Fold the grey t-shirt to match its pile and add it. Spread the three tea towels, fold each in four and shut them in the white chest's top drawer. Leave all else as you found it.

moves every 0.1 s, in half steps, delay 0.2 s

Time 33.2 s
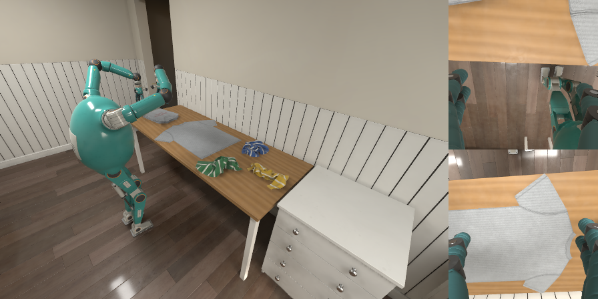C532 R380626624500600500429500571126t500425646i512574647m488574647e408598559 L310653678499600500571501430126t500575645i512426647m488426647e249569644

B487463502
B487464502
B487465502
B488467503
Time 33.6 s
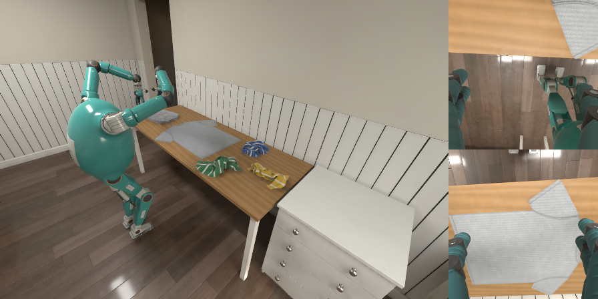C532 R386626611500600500429500570126t500425646i512574647m488574647e414598548 L316653664499600500572501430126t500575645i512426647m488426647e254569632

B489469502
B490472502
B491475502
B492479502
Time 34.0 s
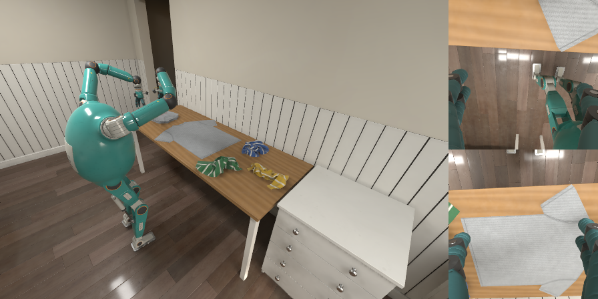C532 R393626596500600500428500570126t500425646i512574647m488574647e422598532 L322653648499600500572501431126t500575645i512426647m488426647e261569615

B494483501
B495487500
B497492500
B498496500
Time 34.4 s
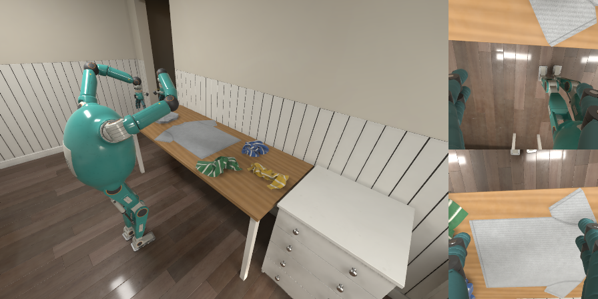C532 R396626588500600500428500569126t500425646i512574647m488574647e425598526 L326653640499600500573501431126t500575645i512426647m488426647e264569608

hold
hold
hold
hold
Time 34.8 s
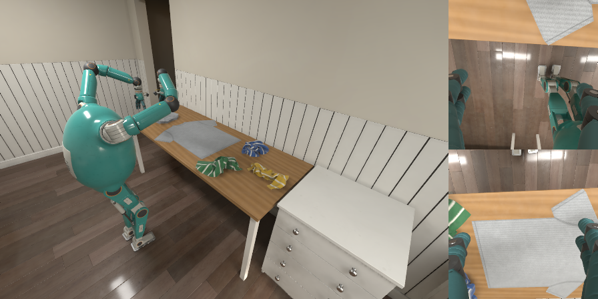C532 R397626586500600500428500569126t500425646i512574647m488574647e426598523 L326653638499600500573501431126t500575645i512426647m488426647e265569606

hold
E488500
E462500
E428500
E401500
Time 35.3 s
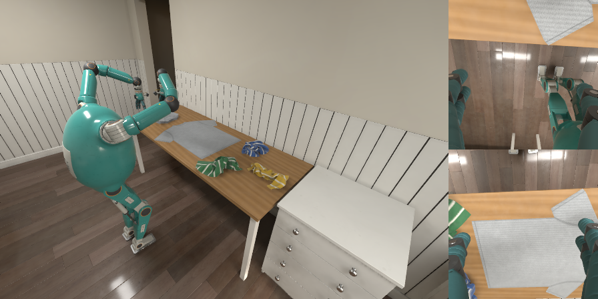C532 R397626586500600500428500569126t500425646i512574647m488574647e426598523 L327653638499600500572501431126t500575645i512426647m488426647e265569606

E390500
E398500
E426500
hold
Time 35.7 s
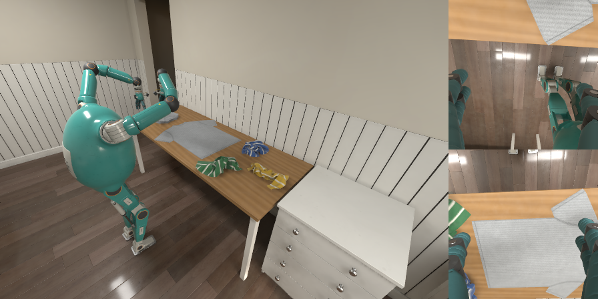C532 R397626586500600500428500569126t500425646i512574647m488574647e426598523 L327653638499600500573501431126t500575645i512426647m488426647e265569606

hold
hold
hold
hold
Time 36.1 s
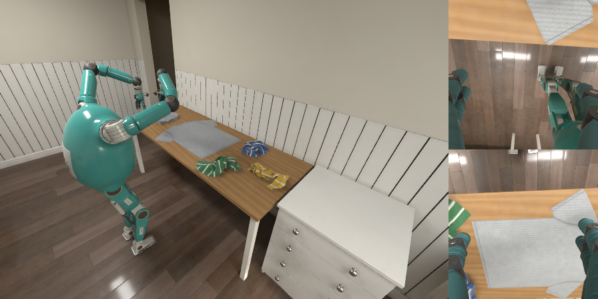C532 R397626586500600500428500569126t500425646i512574647m488574647e426598523 L327653638499600500573501431126t500575645i512426647m488426647e265569606

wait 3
L494498503500498500500
L487496507500494500500
L479492512503492500500
L469490516503488500500
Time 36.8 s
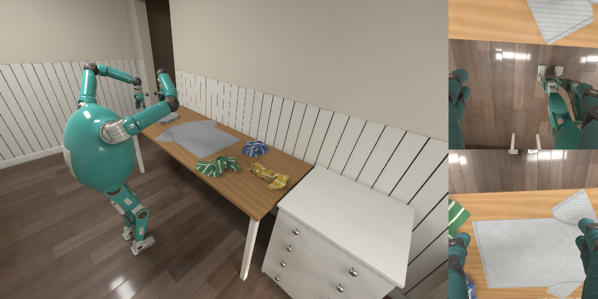C532 R397626586500600500428500569126t500425646i512574647m488574647e426598523 L326653639499600500573501432126t500575645i512426647m488426647e264569606

L457490519503486500500
L451492522501482499500
L446494521501480499500
L442498520501478499500
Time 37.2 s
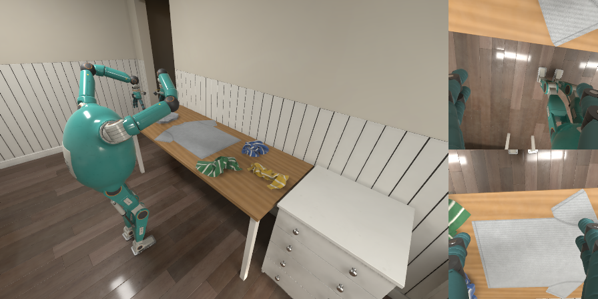C532 R397626586500600500428500569126t500425646i512574647m488574647e426598523 L318650642499600501579501439126t500575645i512426647m488426647e256571605

L439504517499476499500
L439512514497474500500e440540504
L443520510496474498500
L449530505493476498500e446556510
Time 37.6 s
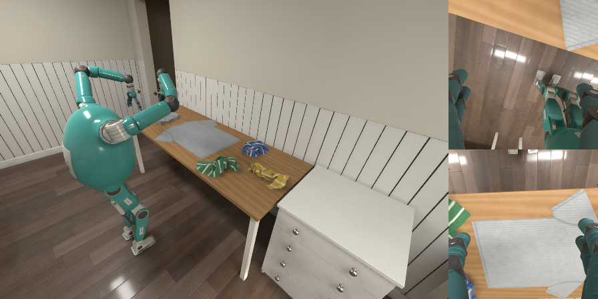C532 R397626586500600500428500569126t500425646i512574647m488574647e426598523 L306651646501600501589500454126t500575645i512426647m488426647e243577605

L458540499492478500500e454562513
L470548495490480501500e463568519
L486554491490482501500e474576525
L500556489490482501500e484578529
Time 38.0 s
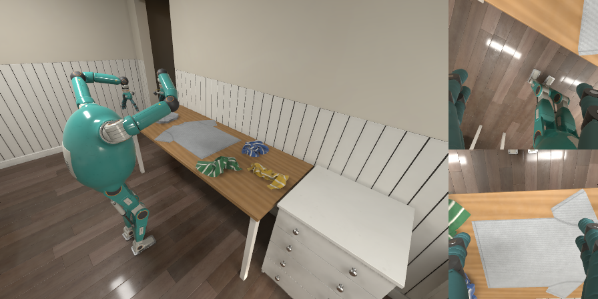C532 R397626586500600500428500569126t500425646i512574647m488574647e426598523 L296658647502600496595497470126t500575645i512426647m488426647e233591608

L516560488490478501500e494580534
L536558491490474501500e513574540
L551552493492472500500e525572540
Re500502500 L564556492493466501500e537568542
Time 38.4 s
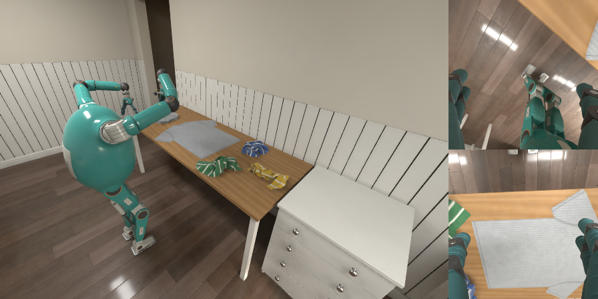C532 R397626586500600500428500569126t500425646i512574647m488574647e426598524 L296669644502599489598496483126t500575645i512426647m488426647e231604613

L574550493494460503500e546556539
L582536496497458503500e556544538
L582544491496458504500e564542538
L586532492498458504500e567526533
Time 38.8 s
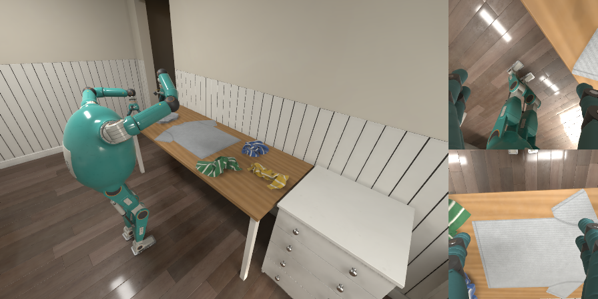C532 R397625586500600500428500569126t500425646i512574647m488574647e426598523 L312681643505599485599497512126t500575645i512426647m488426647e242621624

L585522491500460506500e569516528
L579520488504462507500e572510526
L575520486505466509500e569506523
L571510487507470504500e566498517
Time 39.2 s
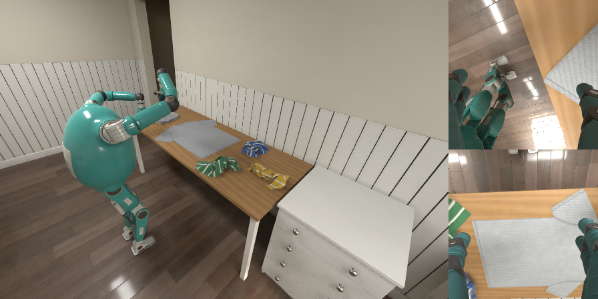C532 R397625586500600500428500569126t500425646i512574647m488574647e426597523 L328687641505599485593501538126t500575645i512426647m488426647e253625629

L563508487507472504500e559494513
L554504490508476506500e556490510
L547504491510480504500e551490507
L541500494508482503500e542488504
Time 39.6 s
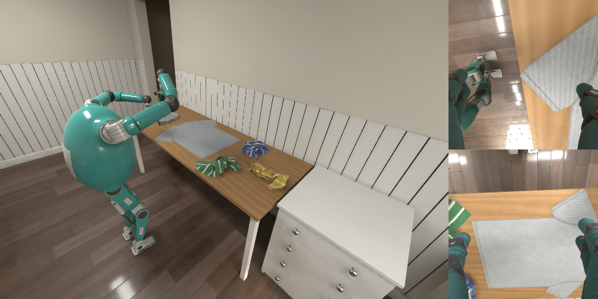C532 R397626586500600500428500569126t500425646i512574647m488574647e426598523 L343690638503600491581503559126t500575645i512426647m488426647e268625633

L533500494507486502500e534488504
L523500495507490502500e527492502
L516500496504492502500e517494500
L510496499
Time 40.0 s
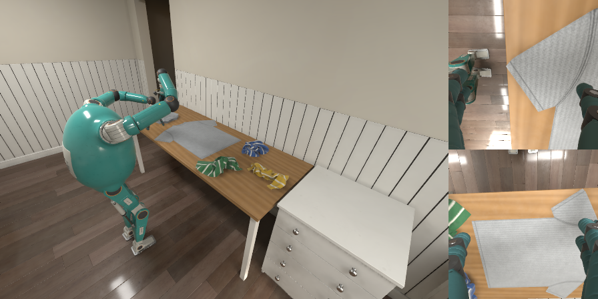C532 R397626586500600500428500569126t500425646i512574647m488574647e426598524 L353691637500600498572501570126t500575645i512426647m488426647e279622635

hold
L500502500500500500500
hold
hold
